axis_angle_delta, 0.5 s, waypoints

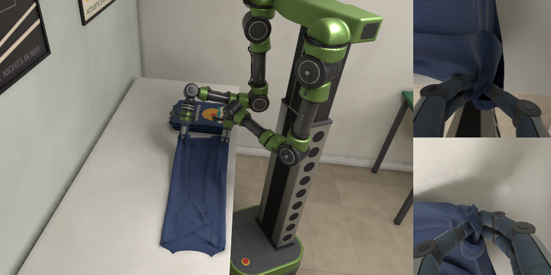R 397 -273 137, 10 -6 -99, -46 -89 1, 2, tips 0 -16 144, 12 3 146, -12 2 147. L 205 -177 137, 10 -5 -99, -47 -88 0, 2, tips 0 6 145, 12 -12 147, -12 -13 146. Base. Camera 863 1068 1175, -33 -73 -59, -93 37 5

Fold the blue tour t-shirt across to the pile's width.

right position: 0.0 0.1 0.8; rotation: -0.42 -0.89 -0.14 0.3; gripper: 0.0; thumb: 0.0 2.8 -1.5; index: 0.0 -2.2 -1.3; middle: 0.0 -2.4 -1.5
left position: 0.1 0.0 0.9; rotation: -0.65 -0.76 -0.04 0.7; gripper: 0.0; thumb: 0.0 -3.0 -2.0; index: 0.0 2.7 -1.3; middle: 0.0 2.4 -1.1
base: 0.0 0.0 0.0
